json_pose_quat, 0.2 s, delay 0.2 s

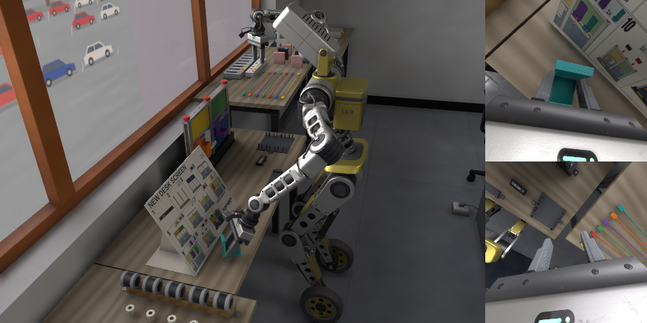R 419 -300 423, 0 0 -100, 79 -62 0, 51. L 238 636 44, 47 30 -83, 54 -84 0, 39. Base. Camera -246 1697 1055, 31 -81 -50, -94 -34 -4
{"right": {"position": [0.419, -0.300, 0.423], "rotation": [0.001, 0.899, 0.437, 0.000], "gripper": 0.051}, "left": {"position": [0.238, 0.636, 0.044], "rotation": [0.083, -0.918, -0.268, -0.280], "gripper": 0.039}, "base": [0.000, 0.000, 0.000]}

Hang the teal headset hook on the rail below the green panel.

{"left": {"position": [0.238, 0.637, 0.062], "gripper": 0.034}}
